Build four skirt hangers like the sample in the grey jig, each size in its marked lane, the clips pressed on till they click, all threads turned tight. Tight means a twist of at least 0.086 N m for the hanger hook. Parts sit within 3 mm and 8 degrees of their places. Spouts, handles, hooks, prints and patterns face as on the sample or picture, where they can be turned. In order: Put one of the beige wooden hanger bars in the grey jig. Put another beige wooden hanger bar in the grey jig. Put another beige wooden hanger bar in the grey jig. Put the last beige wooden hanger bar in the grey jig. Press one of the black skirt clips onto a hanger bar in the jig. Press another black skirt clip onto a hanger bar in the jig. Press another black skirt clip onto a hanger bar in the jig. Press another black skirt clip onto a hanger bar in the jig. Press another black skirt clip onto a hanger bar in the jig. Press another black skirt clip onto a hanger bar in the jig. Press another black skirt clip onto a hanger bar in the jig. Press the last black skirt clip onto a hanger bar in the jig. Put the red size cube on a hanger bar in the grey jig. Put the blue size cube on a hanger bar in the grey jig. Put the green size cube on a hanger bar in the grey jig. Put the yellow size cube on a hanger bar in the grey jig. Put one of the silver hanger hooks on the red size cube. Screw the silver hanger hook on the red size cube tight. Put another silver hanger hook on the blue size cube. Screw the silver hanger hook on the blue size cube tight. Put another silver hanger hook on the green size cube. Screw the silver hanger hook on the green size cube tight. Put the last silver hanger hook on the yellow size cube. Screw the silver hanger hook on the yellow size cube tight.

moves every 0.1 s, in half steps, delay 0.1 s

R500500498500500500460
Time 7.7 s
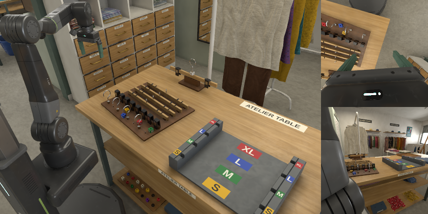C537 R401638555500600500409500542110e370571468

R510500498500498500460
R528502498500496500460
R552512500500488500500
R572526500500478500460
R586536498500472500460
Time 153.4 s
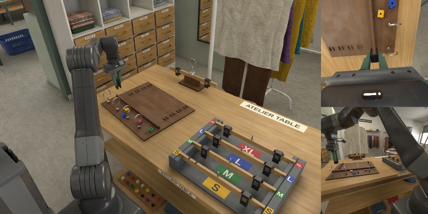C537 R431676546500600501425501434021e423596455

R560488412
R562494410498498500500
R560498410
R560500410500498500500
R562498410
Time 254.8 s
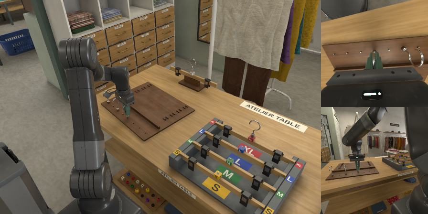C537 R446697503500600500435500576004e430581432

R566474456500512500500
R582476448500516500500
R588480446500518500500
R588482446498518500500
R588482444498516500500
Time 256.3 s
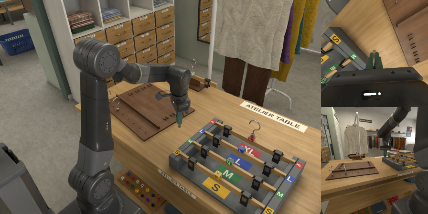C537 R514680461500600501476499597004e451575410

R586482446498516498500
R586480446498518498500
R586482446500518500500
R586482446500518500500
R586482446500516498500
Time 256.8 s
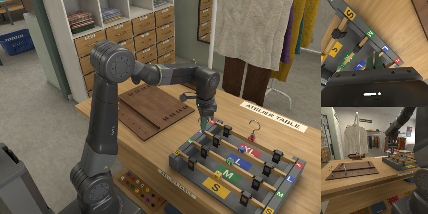C537 R538675446499600501493499600004e463578409

R584482446500516498500
R582482448500518500500
R576486452498516500500
R566492458498512498500
R554500466500510498500
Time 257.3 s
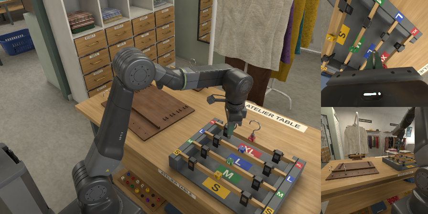C537 R562671431499600500509500600004e477583408

R542504472500510498500
R526510482
R512512492500504500500
R502508496
hold
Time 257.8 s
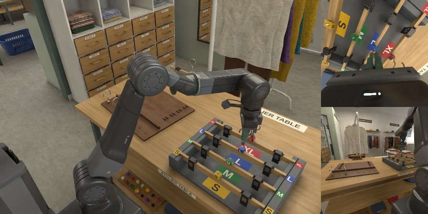C537 R572673425500600500516500599004e485588407

hold
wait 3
R496498502
hold
R496498502
R496498500
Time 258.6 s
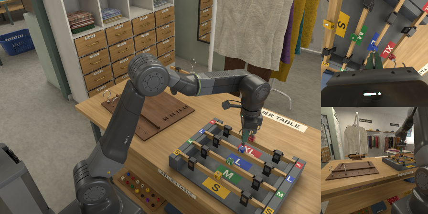C537 R572674425500600500517500599004e485588407

hold
hold
R498504500
R498510500
R498514500
R496514498500500498500
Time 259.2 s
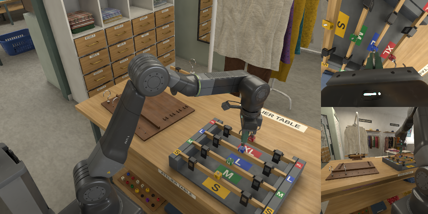C537 R572675425500600500517500599004e486588408

R496512498
R498510500
hold
hold
R498504500500544500500
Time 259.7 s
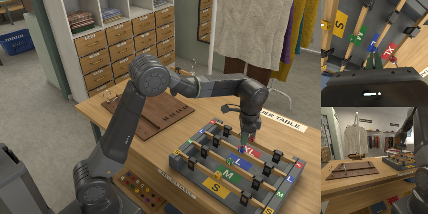C537 R572678425500600500517500599004e486588408

R498504500500586500500
R498504500502600500500
R498504500502602500500
R498504500500602500500
R498504500500602500500
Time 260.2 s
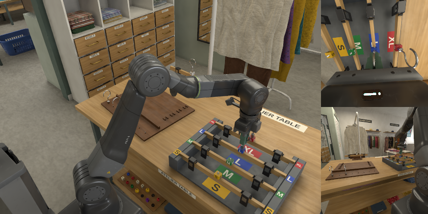C537 R572678425500600500577500564004e486588408

R498504500502604500500
R498504500502604500500
R498502502500602500500
R498504502500602500540
R498504500502602500540
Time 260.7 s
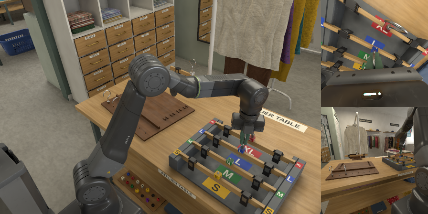C537 R572678425500600500596500472004e486588408

R498502500502596500540
R498502500500560500540
R498502500500520500540
R498500500500504498537
R498498500
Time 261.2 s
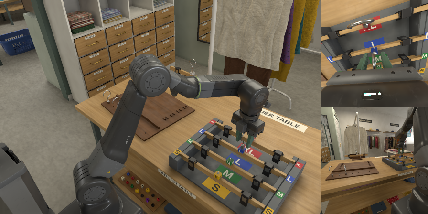C537 R572678425500600500559500420045e486588408

hold
hold
hold
R498498500500454500500
R498498500500406500500
R496498500500392500500
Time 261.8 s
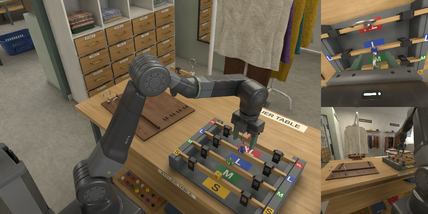C537 R572678425501600500577500436064e486588408

R496498500500392500500
R498498500500392500500
R498498500500392500500
R498498500500392500500
R496498500500392500500
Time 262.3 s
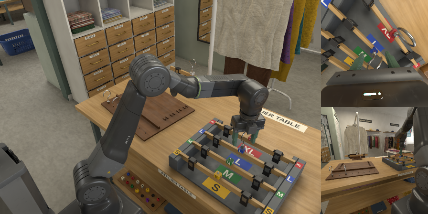C537 R572678425500600500597500524064e486588408

R498498498500392500500
R498498498500392500500
R498500500500392500500
R496498500500392498500
R498498500500392498500
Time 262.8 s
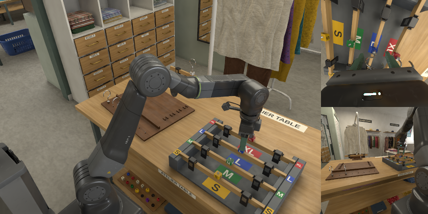C537 R572678425500600500528500596064e487588408

R498498500500392500500
R498498500500392500500
R496498500500392500500
R496498500500392500500
R498498500500392498500
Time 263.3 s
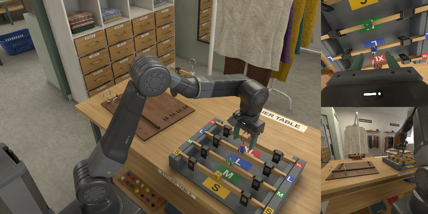C537 R572678425500600501424500565064e487588408

R498498498500392498500
R496498498500392500500
R498498500500392500500
R498498500500392498500
R498498500500392498500
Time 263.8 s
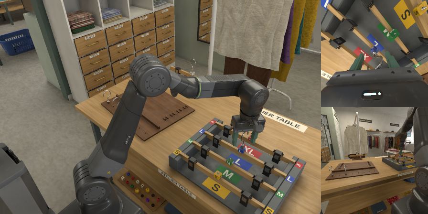C537 R572678425500600501403500478064e487588408

R496498500500392498500
R498498500500392500500
R498498500500392500460
R498498500500392498460
R496498500500400498460
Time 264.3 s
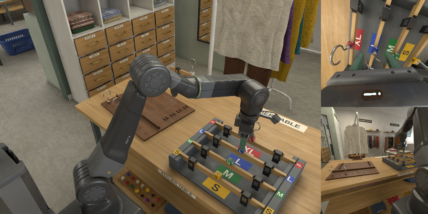C537 R572678425500600500470500405064e487589408

R496498500500438500500
R498498500500486500460
R498498498500544500460
R496498498500588500500
R498498500500606500500
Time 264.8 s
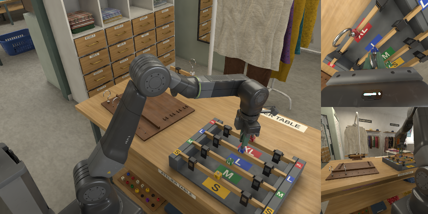C537 R572678425500600500503500400004e486588408

R498498500500608500500
R498498500500608500500
R498498500500608500500
R498498500500608500500
R496498500500608500500
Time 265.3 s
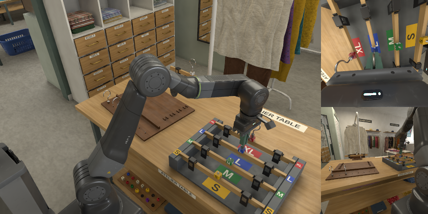C537 R572678425500600500416500446004e486588408

R496498500500608500500
R498498500500608500500
R498498500500608500500
R498498500500608500500
R498498500500608500500
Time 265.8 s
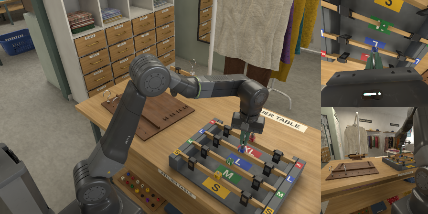C537 R572678425500600500411500545004e486588408

R498498500500608500500
R498498500500608500500
R498498500502608500500
R498498500502608500500
R498498500502610500500
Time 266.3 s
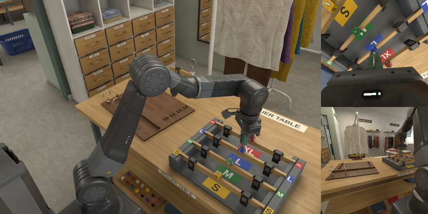C537 R572678425500600500494500600004e486588408

R498498500500610500500
R498498498500608500500
R498498498502608500500
R498498498502608500500
R498498498500608500500
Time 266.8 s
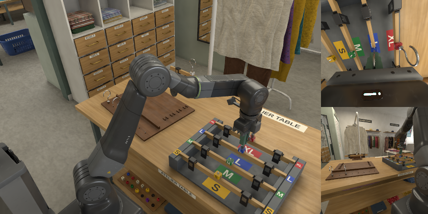C537 R572678425500600500583500555004e486588408

R498498500500608500500
R498498500500608500500
R498498500500608500540
R498498500500608500540
R496498498500600500540
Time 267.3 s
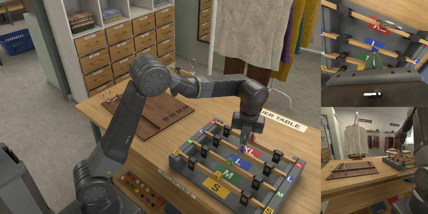C537 R572678425500600500590500456004e487588408

R496498498500562500540
R498498500500522500540
R498498500500504500540
R498498500500498500524
hold
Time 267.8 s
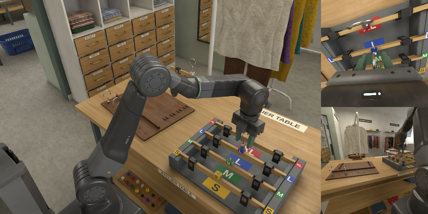C537 R572679425500600500559500419044e487589408

hold
hold
R496498500500454498500
R496498500500408498500
R496498500500394500500
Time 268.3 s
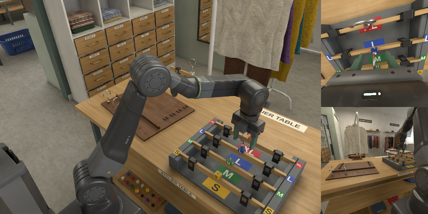C537 R572678425500600500570500429064e486588408

R498498500500392500500
R498498500500392500500
R498498500500392500500
R498498500500392500500
R498498500500392500500
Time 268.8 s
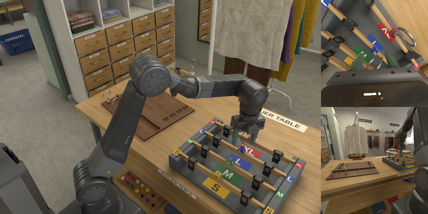C537 R572678425500600500597500524064e486588408

R496498498500392500500
R496498498500392500500
R498498500500392500500
R498498500500392500500
R498498500500392500500
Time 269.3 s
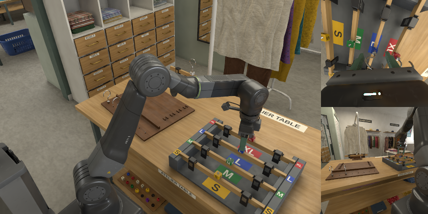C537 R572678425500600500528500596064e486588408

R498498500500392498500
R498498500500392498500
R496498500500392500500
R496498500500392500500
R498498500500392500500
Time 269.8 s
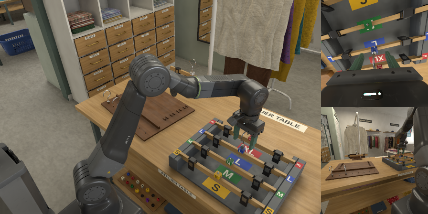C537 R572678425500600500432500573064e486588408

R498498500500392500500
R498498500500392498500
R498498498500392498500
R496498498500392500500
R496498500500392500500
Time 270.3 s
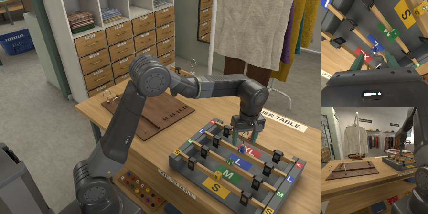C537 R572678425500600500402500478064e486588408

R498498500500392498500
R498498500500392498500
R498498500500392500460
R498498500500392500460
R498498500500400498460
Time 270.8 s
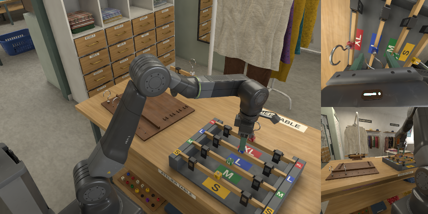C537 R572678425500600500470500405064e487588408

R496498500500438498460
R496498500500486500460
R498498500500542500500
R498498500500588500500
R496498500500606500500
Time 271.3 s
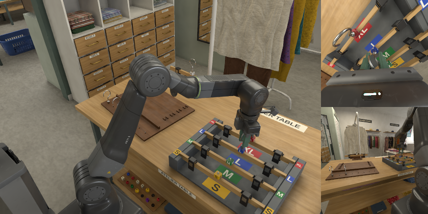C537 R572678425500600500503500400016e486588408

R496498500500608500500
R498498500500608500500
R498498500500608500500
R498498498500608500500
R498498500500608500500
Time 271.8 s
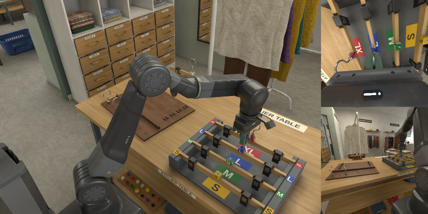C537 R572678425500600500416500446004e486588408

R498498500500608500500
R498498500500608500500
R496498500502608500500
R496498500502608500500
R498498500500610500500
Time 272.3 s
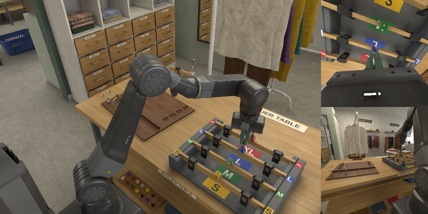C537 R572678425500600500411500545004e486588408

R498498500500610500500
R498498500500608500500
R498498498500608500500
R498498500500608500500
R498498500500608500500
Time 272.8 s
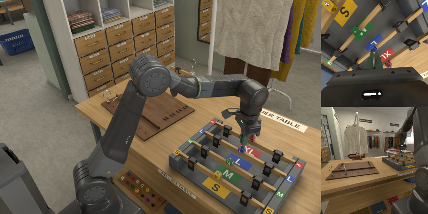C537 R572679425500600500494500600004e486588408

R498498500502608500500
R496498498502608500500
R496496498500608500500
R498498500500608500500
R498498500500608500500
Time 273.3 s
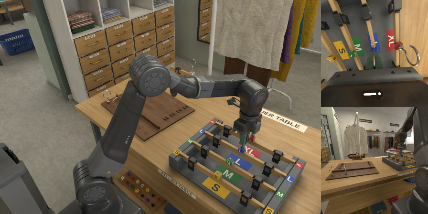C537 R572678425500600500583500556004e486588408

R498498500500608500500
R498498500500608500500
R498498500500608500540
R498496500500608500540
R498496500500602500540
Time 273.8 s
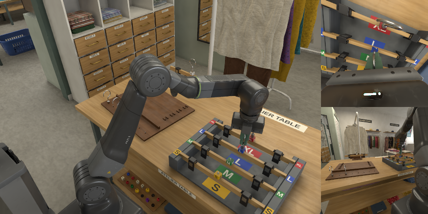C537 R572679425500600500590500457004e487589408

R496498500500562498540
R496498500500520498539
hold
hold
hold
